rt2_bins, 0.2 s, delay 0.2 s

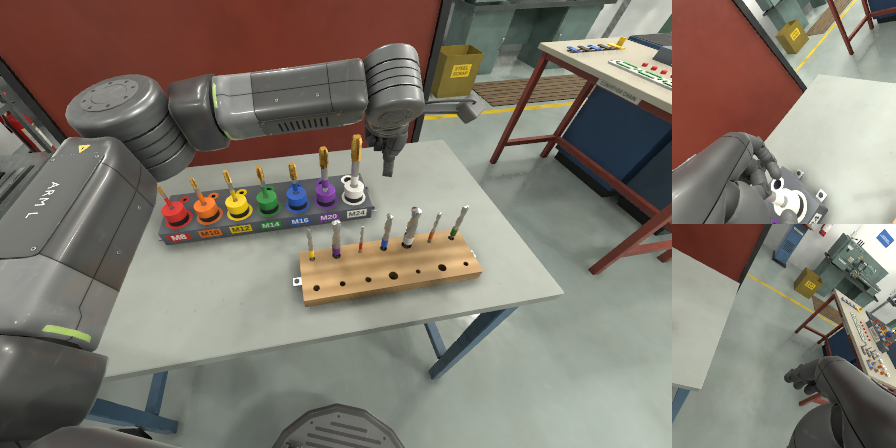R 328 -509 354, 0 0 -100, 100 0 0, 96, tips 15 -12 123, 21 106 124, 4 106 125, -13 107 122, -28 104 102. L 550 -6 202, 5 1 -100, -100 1 -5, 20, tips 16 -23 106, 17 -71 108, 7 -44 74, -10 -41 66, -21 -39 60. Base. Head 11 46. Camera 90 12 532, 65 13 -75, 18 -98 -1

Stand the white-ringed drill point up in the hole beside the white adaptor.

0 128 128 128 128 128 128 0 128 128 128 128 128 128 128 128 128 128 128 128 128 128 128 115 114 117 128 128 119 202 128 128 128 128 128 128 128 128 128 128 128 128 128 128 128 128 128 128 128 128
